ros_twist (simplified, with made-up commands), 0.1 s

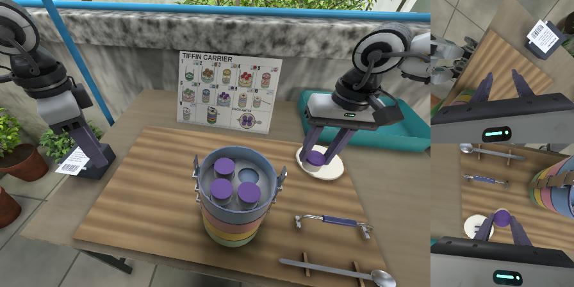R 473 -210 189, -1 0 -100, 5 100 0, 46. L 397 319 223, 0 0 -100, 74 67 0, 55. Base. Camera 150 9 548, 69 8 -72, 11 -99 0

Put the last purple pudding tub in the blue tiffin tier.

right_twist: {linear: {x: 0.071, y: 0.131, z: 0.140}, angular: {x: 0.01, y: 0.00, z: -0.71}}
right_gripper: {position: 0.042}
left_twist: {linear: {x: 0.000, y: 0.000, z: 0.000}, angular: {x: 0.00, y: 0.00, z: 0.00}}
left_gripper: {position: 0.055}
cmd_vel: {linear: {x: 0.000, y: 0.000}, angular: {z: 0.00}}
